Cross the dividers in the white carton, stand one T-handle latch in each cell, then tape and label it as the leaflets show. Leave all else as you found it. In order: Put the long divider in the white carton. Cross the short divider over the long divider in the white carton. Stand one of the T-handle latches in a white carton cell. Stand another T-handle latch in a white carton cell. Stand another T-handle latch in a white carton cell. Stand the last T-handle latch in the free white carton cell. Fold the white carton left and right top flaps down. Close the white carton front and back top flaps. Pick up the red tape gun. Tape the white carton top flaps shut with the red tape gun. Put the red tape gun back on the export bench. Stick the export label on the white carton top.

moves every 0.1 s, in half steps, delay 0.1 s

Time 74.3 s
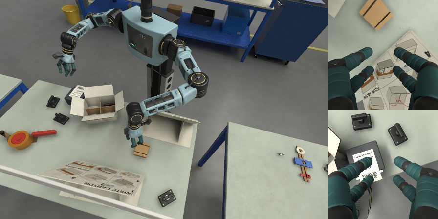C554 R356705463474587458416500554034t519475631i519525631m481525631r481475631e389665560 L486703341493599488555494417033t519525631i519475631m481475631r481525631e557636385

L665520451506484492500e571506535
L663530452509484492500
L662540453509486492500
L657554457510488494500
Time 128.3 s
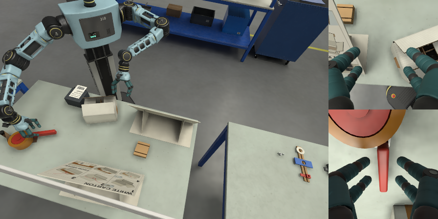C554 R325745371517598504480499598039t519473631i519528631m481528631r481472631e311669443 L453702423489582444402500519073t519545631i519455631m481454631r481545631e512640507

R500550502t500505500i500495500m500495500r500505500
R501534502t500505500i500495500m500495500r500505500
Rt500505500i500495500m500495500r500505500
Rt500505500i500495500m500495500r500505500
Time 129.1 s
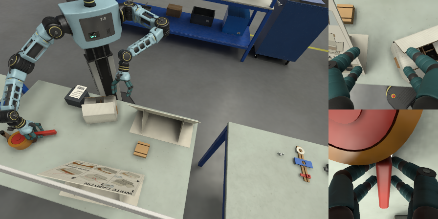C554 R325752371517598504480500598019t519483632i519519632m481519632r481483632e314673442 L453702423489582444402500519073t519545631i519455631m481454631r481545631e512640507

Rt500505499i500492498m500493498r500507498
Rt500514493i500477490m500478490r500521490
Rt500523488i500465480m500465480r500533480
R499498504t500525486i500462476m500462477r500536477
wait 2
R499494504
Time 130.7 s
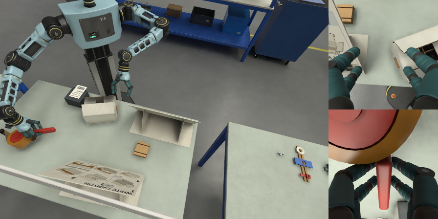C554 R334739368528596499484506598015t519486630i519517631m481517631r481485631e310670444 L453702423489582444402500519073t519545631i519455631m481454631r481545631e512640507

R652410465481520446500
R655404466482520442500e526540505
R653396467484522440500
R651392468487524439500
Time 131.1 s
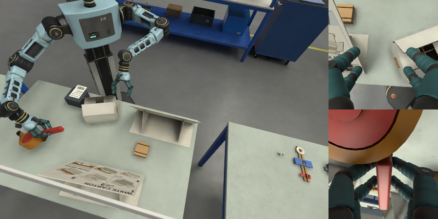C554 R358726362554583486498518598015t519486630i519517631m481517631r481485631e313675445 L453702423489582444402500519073t519545631i519455631m481454631r481545631e512640507

R646388469490524435500
R646382471493526432500
R641378474496528429500
R638374476499528425500
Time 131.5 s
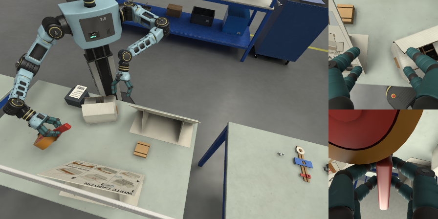C554 R384706356579555472521518596015t519486630i519517631m481517631r481485631e320682445 L453702423489582444402500519073t519545631i519455631m481454631r481545631e512640507

R636370477504530419500e580558502
R632368478511532410500
R623370478520534400500
R612376481525532395500
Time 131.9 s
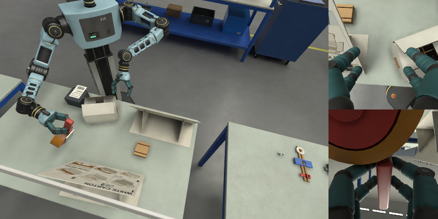C554 R402688352590522462539501592015t519486630i519517631m481517631r481485631e332691446 L453702423489582444402500519073t519545631i519455631m481454631r481545631e512640507

R588398487529528404500
R562422493526520422500
R536450497519512449500
R516472500511508472500
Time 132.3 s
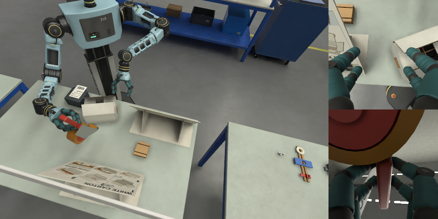C554 R414674349586487451544470585015t519486630i519517631m481517631r481485631e346698449 L454702423489582444402500519073t519545631i519455631m481454631r481545631e512640507

hold
hold
hold
hold
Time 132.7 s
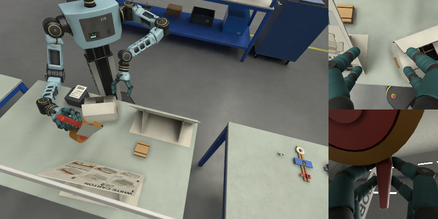C554 R415673349584484449544466583015t519486630i519517631m481517631r481485631e348698449 L453702423489582444402500519073t519545631i519455631m481454631r481545631e512640507

R503496505t500523488
hold
R503496505
R502494507
hold
R502494507
hold
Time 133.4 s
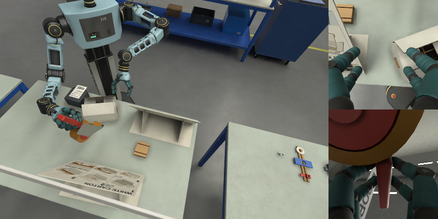C554 R415673349584484449544466583015t519486630i519517631m481517631r481485631e348698450 L453702423489582444402500519073t519545631i519455631m481454631r481545631e512640507

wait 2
Re495496495
Re468486488
Re441472479
Re425462472
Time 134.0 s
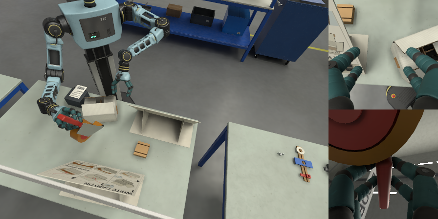C554 R415673349584484449544466583015t519486630i519517631m481517631r481485631e344697449 L453702423489582444402500519073t519545631i519455631m481454631r481545631e512640507

Re425456470
Re431454470
Re451460475
hold
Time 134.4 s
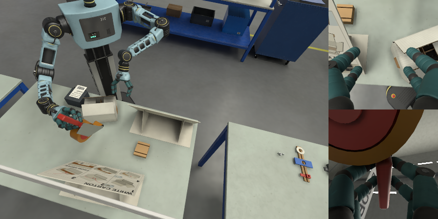C554 R415673349584484449544466583015t519486630i519517631m481517631r481485631e333691445 L453702423489582444402500519073t519545631i519455631m481454631r481545631e512640507

hold
hold
hold
hold
hold
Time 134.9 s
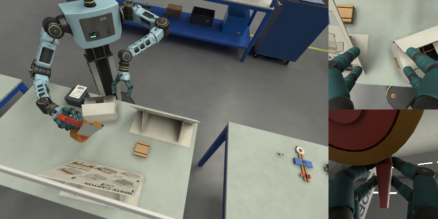C554 R415673349585484449544466583015t519486630i519517631m481517631r481485631e331689444 L453702423489582444402500519073t519545631i519455631m481454631r481545631e512640507

B500504495
B501510486
B502518474
B503526464
B504533454
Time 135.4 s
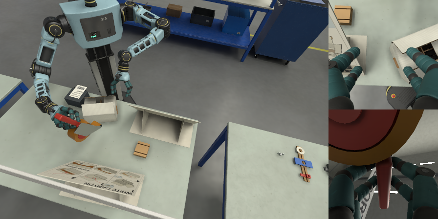C554 R410673351582484445548465581015t519486630i519517631m481517631r481485631e331689452 L452702422486582445403500524073t519545631i519455631m481454631r481545631e516640503

B505539445
B506545437
B507550430
B508554425
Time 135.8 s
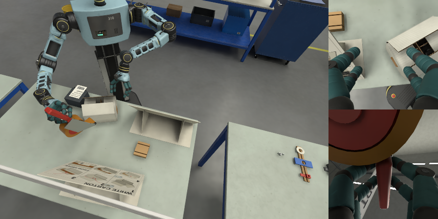C554 R397673358572484432560466572015t519486630i519517631m481517631r481485631e335689472 L450702422477582448408500540073t519545631i519455631m481454631r481545631e526640490

B509557420
B509559417
B509560415
B509560416
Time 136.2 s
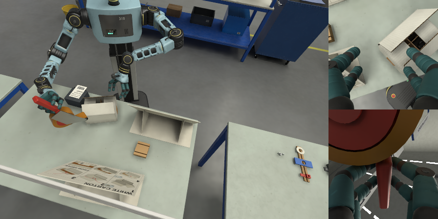C554 R380673372554484418575466556015t519486630i519517631m481517631r481485631e346689497 L446702422466582454420500560073t519545631i519455631m481454631r481545631e535640470

B509559417
B509557419
B508554423
B507550429
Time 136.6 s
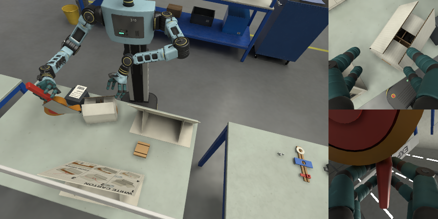C554 R366673390534484407586466537015t519486630i519517631m481517631r481485631e362689519 L442702423456582463436500577073t519545631i519455631m481454631r481545631e540640449

B506546436
B506540444
B504534453
B503527463
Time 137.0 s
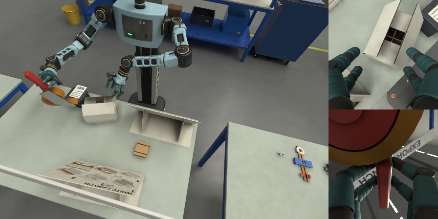C554 R359672406517484403592466521015t519486630i519517631m481517631r481485631e376689532 L439702424450582472451500587073t519545631i519455631m481454631r481545631e540640434

R500498503 B502519473
B502511483
hold
hold
